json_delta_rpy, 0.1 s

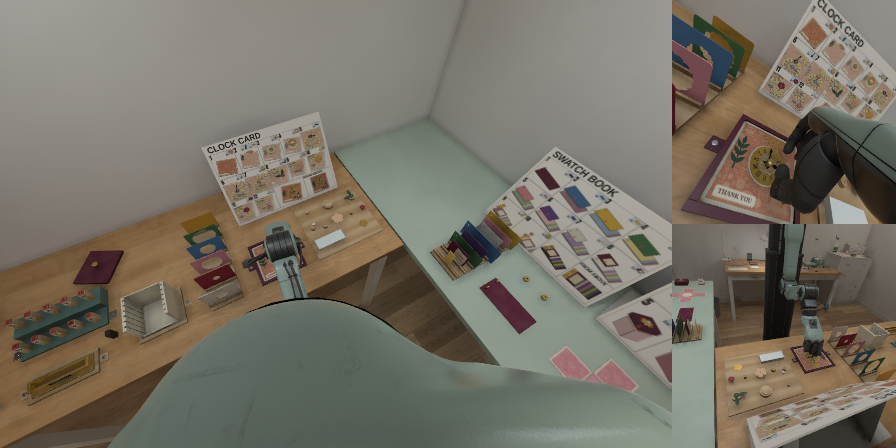R 563 36 41, 2 0 -100, 100 1 2, 9, tips 22 36 129, 24 77 131, 8 53 89, -13 48 79. Base. Camera 98 -21 832, 53 -17 -83, -30 -96 0

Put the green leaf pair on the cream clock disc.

{"arm": {"position": {"x": 6.7, "y": -9.7, "z": 5.8}, "rotation": {"roll": -0.1, "pitch": -5.0, "yaw": 0.6}, "grip": 0.09}}
